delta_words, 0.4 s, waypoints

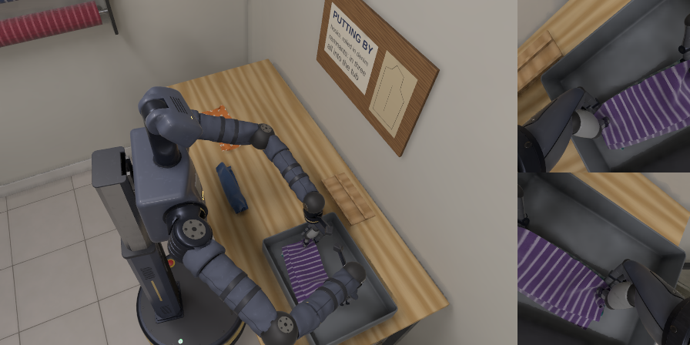R 257 1361 531, -57 82 -9, 77 57 29, 0, tips 20 48 121, 16 60 126, 4 48 122, -12 49 122, -27 51 109. L 188 1361 713, -48 82 -31, -77 -57 -30, 0, tips 15 -46 121, 17 -59 126, 4 -56 125, -13 -50 121, -28 -52 109. Base. Camera 1414, 1 79 61, 100 -1 0

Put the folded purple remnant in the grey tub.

R right 6 down 6 away 2 tipleft 1t500524487i503476490m501499499r500500500l500500500 L right 6 down 6 away 1 tipnear 1 tipleft 1t504475487i502522491m500509496r500499500l500500500 B500500500
